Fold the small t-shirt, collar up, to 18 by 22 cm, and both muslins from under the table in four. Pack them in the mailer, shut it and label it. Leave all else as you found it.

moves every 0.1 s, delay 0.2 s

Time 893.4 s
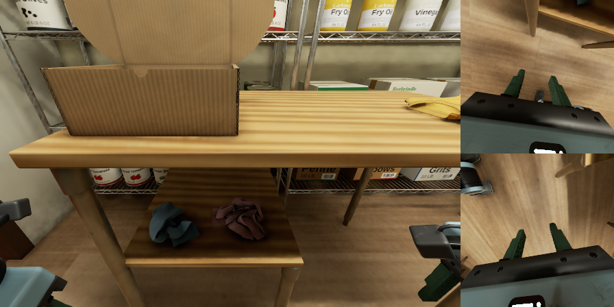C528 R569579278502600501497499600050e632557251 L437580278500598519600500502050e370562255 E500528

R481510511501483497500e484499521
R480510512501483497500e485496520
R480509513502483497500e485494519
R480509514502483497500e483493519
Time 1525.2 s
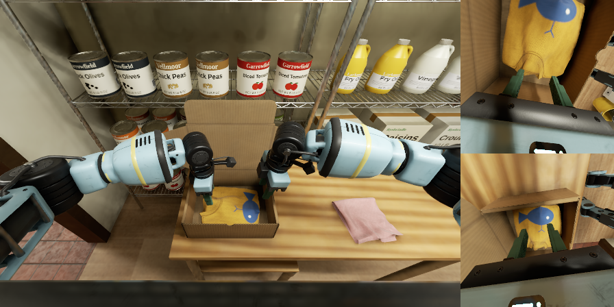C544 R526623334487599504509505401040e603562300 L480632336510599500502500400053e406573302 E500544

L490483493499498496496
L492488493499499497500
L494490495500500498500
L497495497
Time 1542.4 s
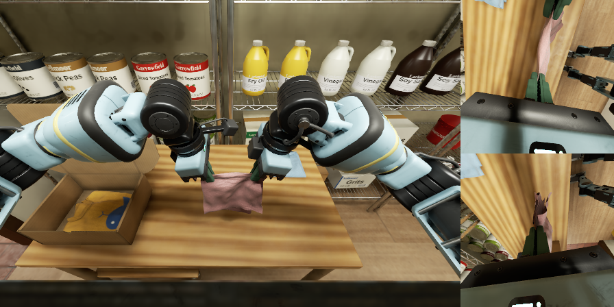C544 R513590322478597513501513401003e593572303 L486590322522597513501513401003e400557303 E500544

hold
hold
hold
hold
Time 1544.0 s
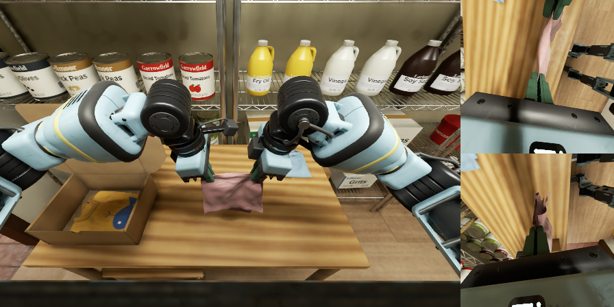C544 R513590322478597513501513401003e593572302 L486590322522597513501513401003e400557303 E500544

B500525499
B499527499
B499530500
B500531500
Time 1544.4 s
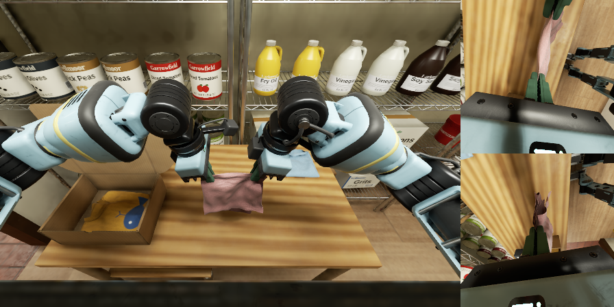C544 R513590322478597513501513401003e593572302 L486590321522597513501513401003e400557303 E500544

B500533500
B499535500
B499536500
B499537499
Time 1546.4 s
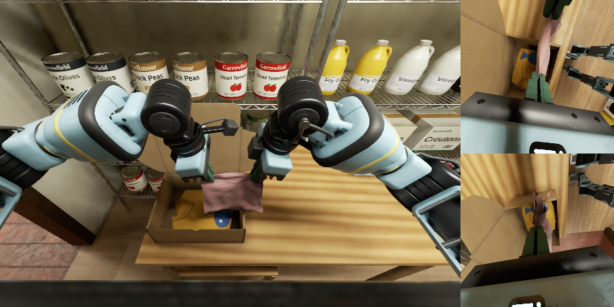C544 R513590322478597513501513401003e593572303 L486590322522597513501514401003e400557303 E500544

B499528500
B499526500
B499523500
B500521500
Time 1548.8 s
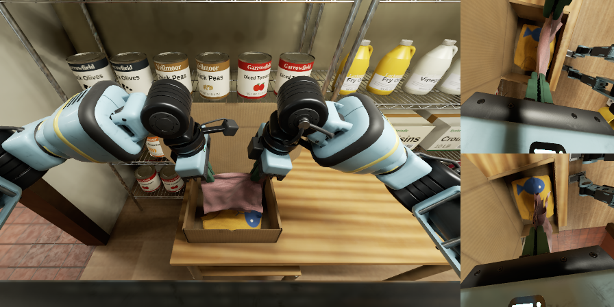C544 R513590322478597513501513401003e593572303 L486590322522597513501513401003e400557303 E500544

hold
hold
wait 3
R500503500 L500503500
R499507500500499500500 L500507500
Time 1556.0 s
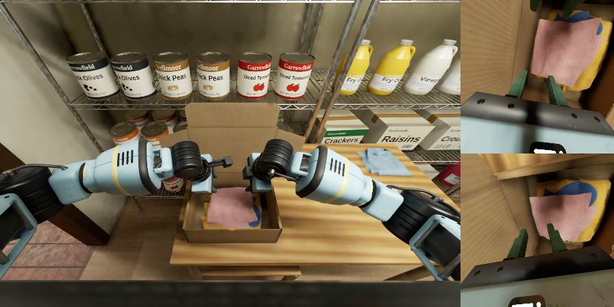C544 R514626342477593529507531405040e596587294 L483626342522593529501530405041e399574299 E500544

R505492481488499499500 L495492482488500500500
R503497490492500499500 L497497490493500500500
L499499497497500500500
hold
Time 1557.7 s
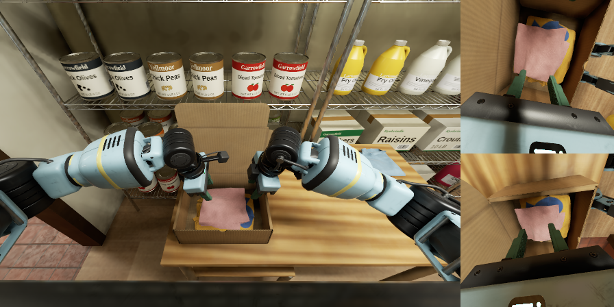C544 R516622334478597513508516402044e597585295 L481622334523596514501514401045e398571299 E500544

B501478500
B501476500
B502474500
B502472500
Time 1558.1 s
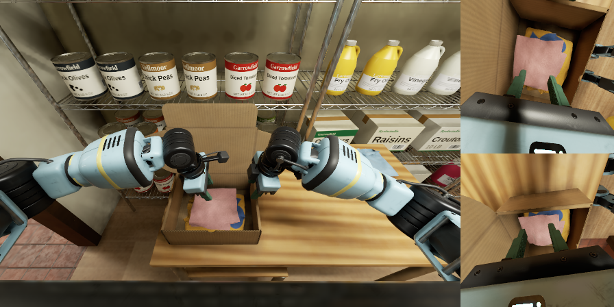C544 R516622334478597513508516402044e597585295 L481622334523596514501514401045e398571299 E500544

B502471500
B502470500
B502469500
B502467500
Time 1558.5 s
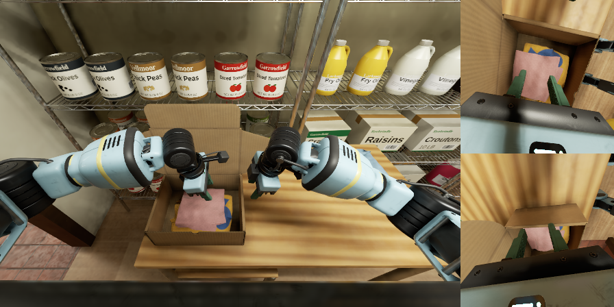C544 R516622334478597513508516402044e597585295 L481622334522596514501514401045e397571298 E500544

B502466500
B502465500
B502464499
B502463499
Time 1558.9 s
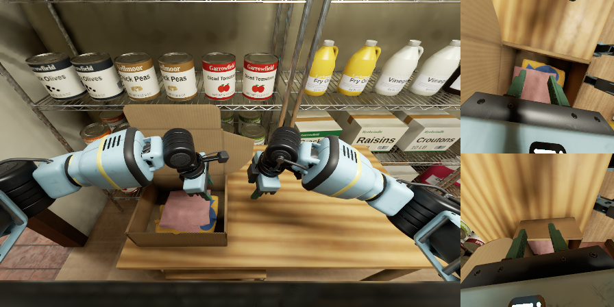C544 R516622334478597513508516402044e597585295 L481622334522596514501514401045e397571298 E500544

B502462500
B502461500
B503460500
B503460500
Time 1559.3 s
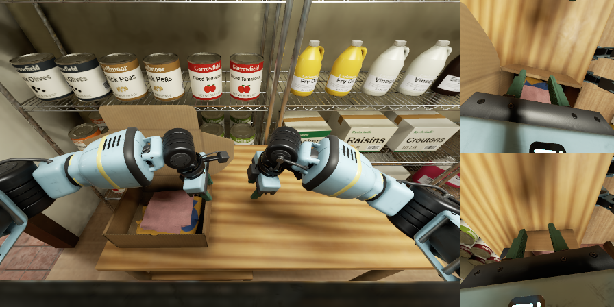C544 R516622334478597513508516402044e597585295 L481622334522596514501514401045e397571298 E500544

B503460500
B502459500
B502459500
B502459500
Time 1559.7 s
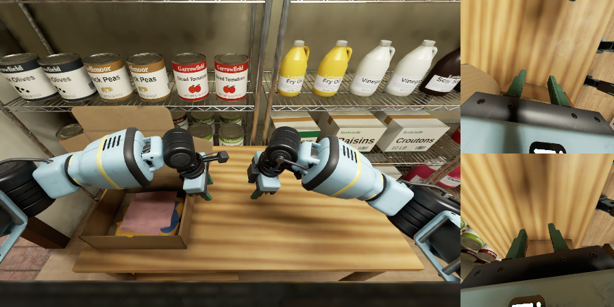C544 R516622334478597513508515402044e597585295 L481622334522596514501514401045e397571298 E500544

B503458500
B503458500
B503459500
B502460500
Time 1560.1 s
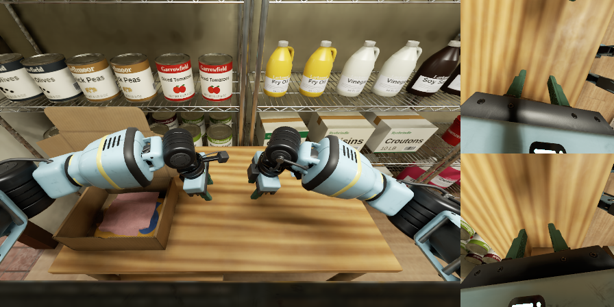C544 R516622334478597513508516402044e597585295 L481622334522596514501514401045e397571298 E500544

B502460500
B502460500
B503460500
B503461500
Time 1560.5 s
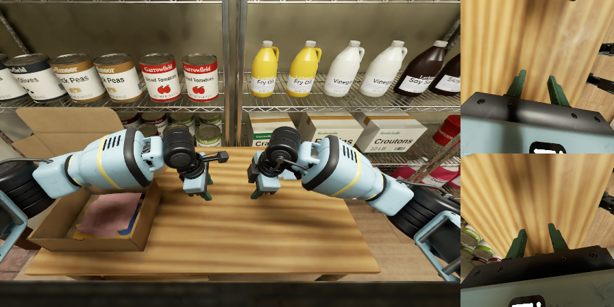C544 R516622334478597513508516402044e597585295 L481622334522596514501514401045e398571299 E500544

L500500500 B503462500
B502463500
B502464499
B502465499
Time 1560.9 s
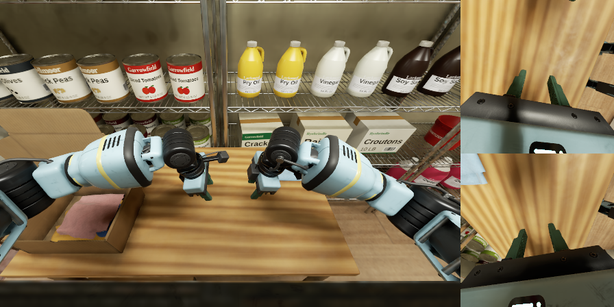C544 R516622334478597513508516402044e597585295 L481622334522597514501514401045e397571298 E500544

B502466500
B502467500
B502468500
B502470500
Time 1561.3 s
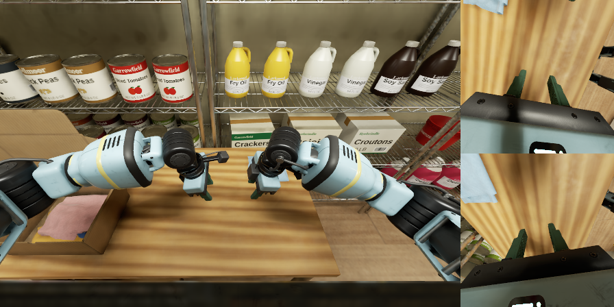C544 R516622334478597513508516402044e597585295 L481622334522597514501514401045e397571298 E500544

B502471500
B502472500
B501474500
B501476500
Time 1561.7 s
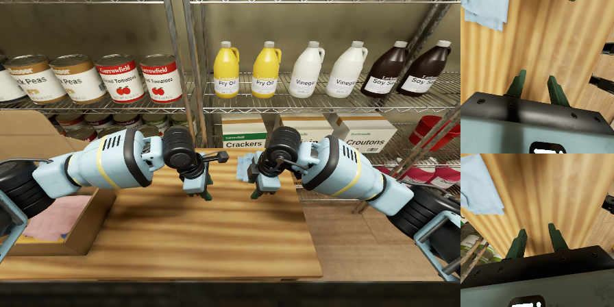C544 R516622334478597513508516402044e597585295 L481622334522596514501514401045e397571298 E500544

B501478500
B502480500
B502481500
B501483500
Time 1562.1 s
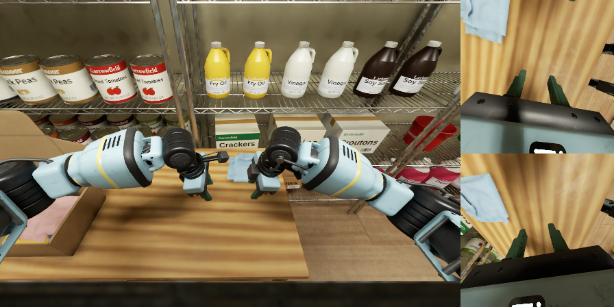C544 R516622334478597513508516402044e596585295 L481622334522597514501514401045e397571299 E500544

B500485500
B501487500
B501489500
B501491500
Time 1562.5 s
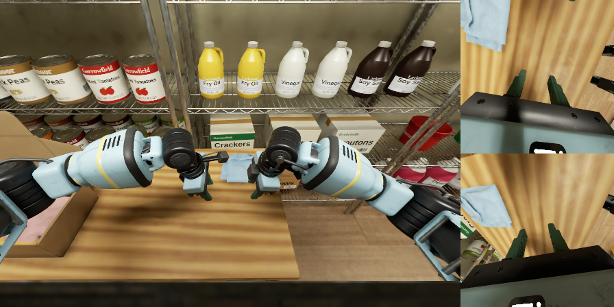C544 R516622334478597513508516402044e596585295 L481622334522597514501514401045e397571299 E500544

B500493500
B500495500
B500497500
hold
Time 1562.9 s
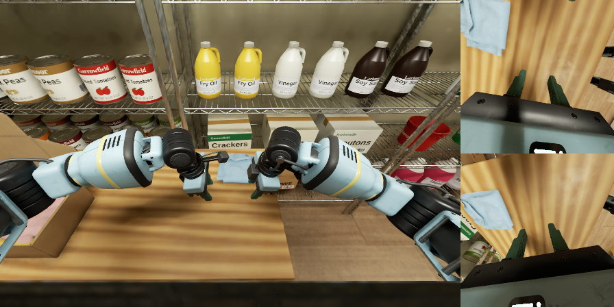C544 R516622334478597513508516402044e596585295 L481622334522597514501514401045e397571298 E500544

hold
hold
hold
hold
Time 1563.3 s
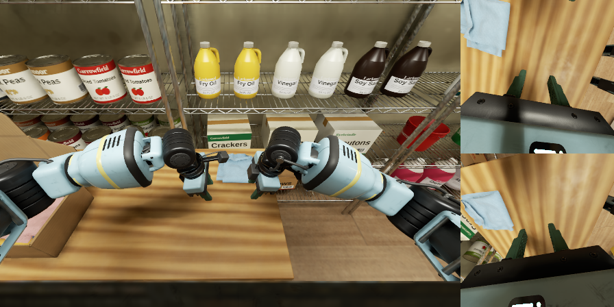C544 R516622334478597513508516402044e597585295 L481622334522596514501514401045e397571298 E500544

R502503506 L504503507
R503506514499501500500 L509506515
R504510522498502501500 L513510523499501500500
R505513528498503501500 L516514529498501500503
R506516529498503501500 L516517531498501499500
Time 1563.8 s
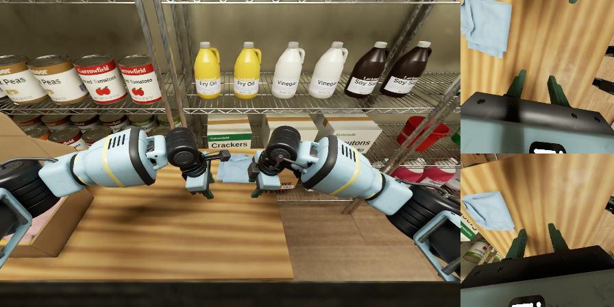C544 R517623338478597513507514401044e596585296 L484623338522597513501513401045e402572301 E500544

R506518529498503501500 L515518530
R505519528499503501500 L512518529500501500500
R504520527499503501500 L511520528499501500500
R504521526498503501500 L509521527
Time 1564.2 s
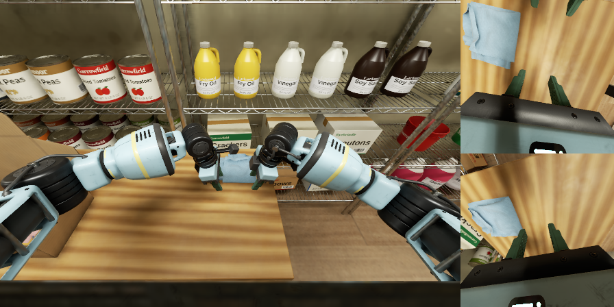C544 R519631350477597510503511401044e591586297 L490631351524597510499511401048e414575304 E500544

R503522525498502501503 L507522527499501499503
R503522525499502500500 L505522526
R503524524499502500500 L504524525499500500500
R501526523499501500500 L502526524499500500500
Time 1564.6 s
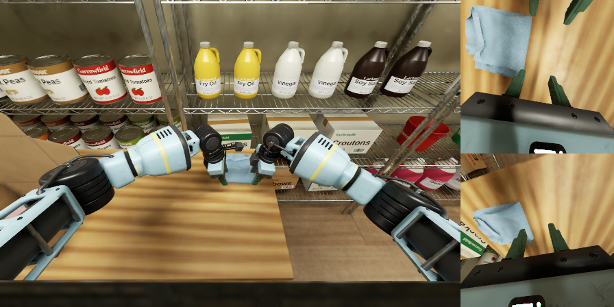C544 R521640361476597508499508400047e584587299 L493640362524597508498508400051e426578306 E500544

R500527522499500500500 L501526523499500500500
R499523518499500500500 L499522518
R499517513 L498517513
R500509507 L498510507
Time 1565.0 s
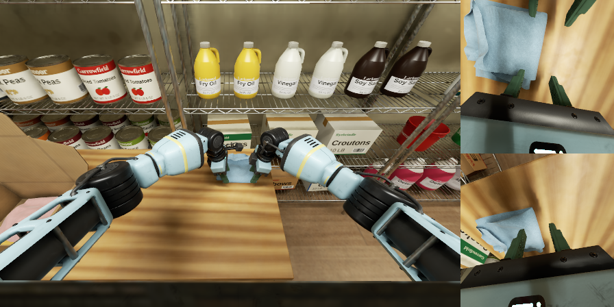C544 R521651371476597506498506400047e572587302 L494651372525597505498506400051e443579305 E500544

R500503502
hold
hold
R500504500 L500503500
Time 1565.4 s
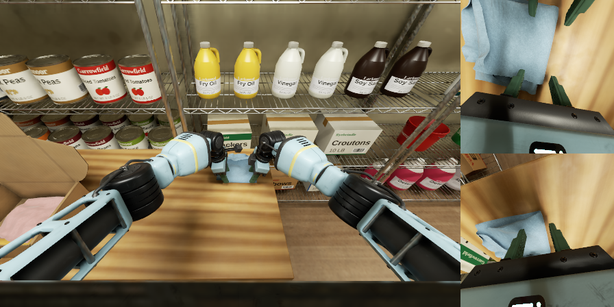C544 R521654374476597506498506400047e568586303 L494654375525597506498506400051e449579305 E500544

R500507500 L500506500
R500508500 L500507501
R500507501 L500506501
R499507501 L501505501e528493495
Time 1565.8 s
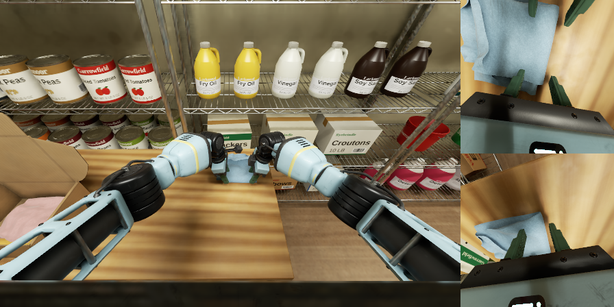C544 R521656373476597506498506400047e567587303 L494656374524597506498506400051e451579304 E500544

R500507500 L500506500e536491493
R500504500 L500503498e525493495
Le508499498
Le502499500
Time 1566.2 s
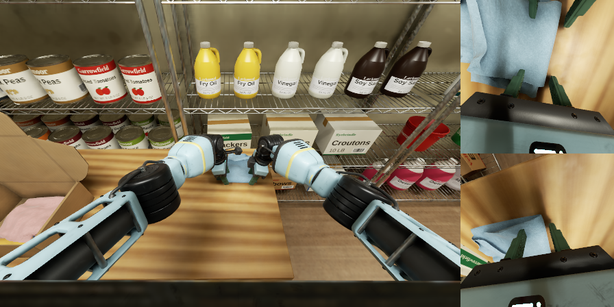C544 R521659374476597506498506400047e565587303 L494659375525597506498506400051e462577302 E500544

R500501500 Le500500501
Le500501501
Le500501501
Le500500501
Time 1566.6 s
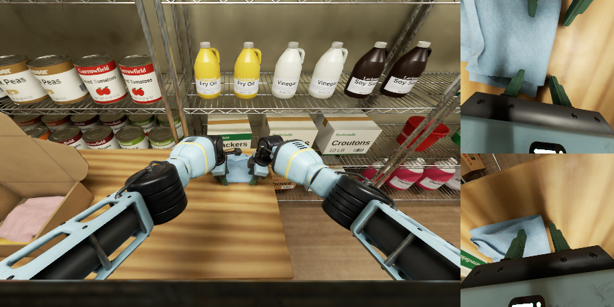C544 R521660374476597506498506400047e565587303 L494659375525597506498506400051e463577302 E500544

Le500500501
Le500500501
Le500500501
Le501501501
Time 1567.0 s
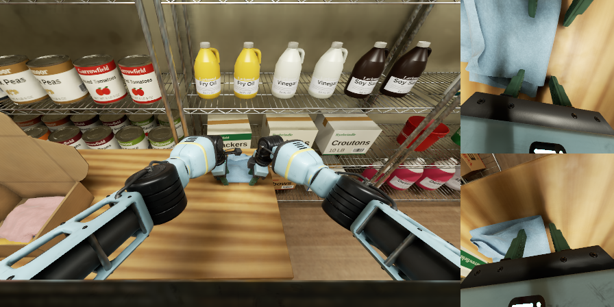C544 R521660374476597506498506400047e565587303 L494659375524597506498506400051e463577302 E500544

Le501501501
Le500500501
Le500500501
Le500501501
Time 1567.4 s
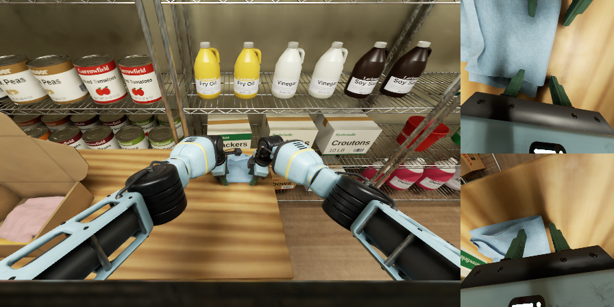C544 R521660374476597506498506400047e565587303 L494659375524597506498506400051e463577302 E500544

Le500501501
L500500500
R500501500 L500502499
R500503500 L500503498
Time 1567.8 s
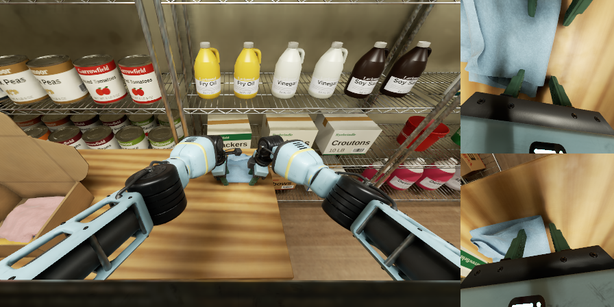C544 R521660374476597506498506400047e565587303 L494659375524597506498506400051e463577302 E500544

hold
hold
hold
hold
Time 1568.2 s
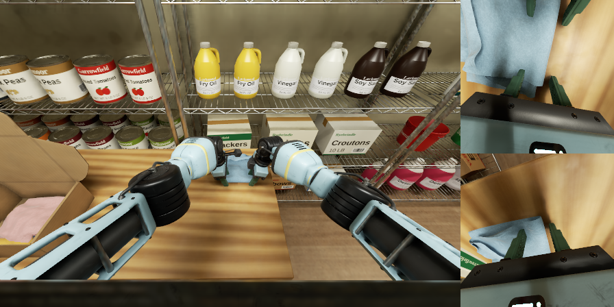C544 R521660374476597506498506400047e564587303 L494660374525597506498507400051e464577301 E500544

Le483505504
hold
hold
hold
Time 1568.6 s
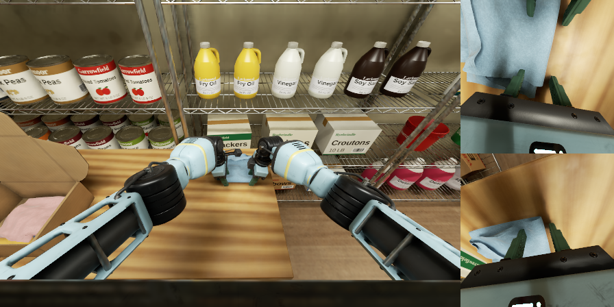C544 R521660375476597506498506400047e564587303 L493660375524597506498507400051e460578303 E500544

hold
R500500499 B501500500
L500500501
hold
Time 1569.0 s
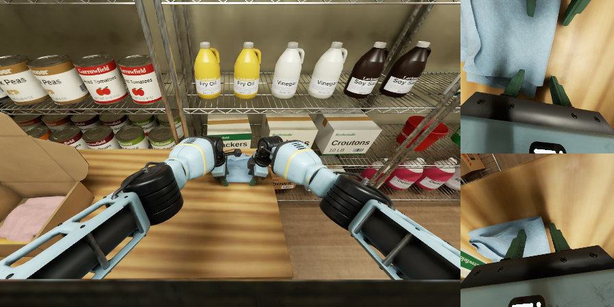C544 R521661374476597506498506400047e564587303 L493660375524597506498506400051e460578303 E500544

L499500500e509498499 B501499500
R500499499 L499500499e514496498
Le511497498
R500500499 L500500499
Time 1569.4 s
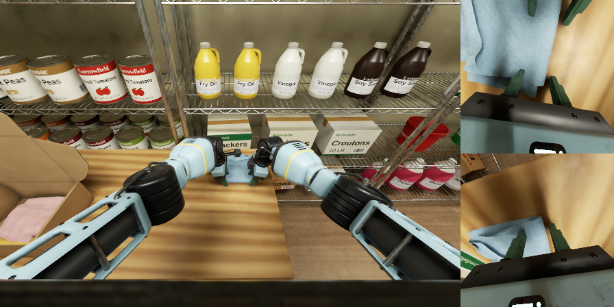C544 R521661374476597506498506400047e565587303 L493660374524597506498507400051e463577302 E500544

B501500500
R499500499
L500501500
L500501499499500500500
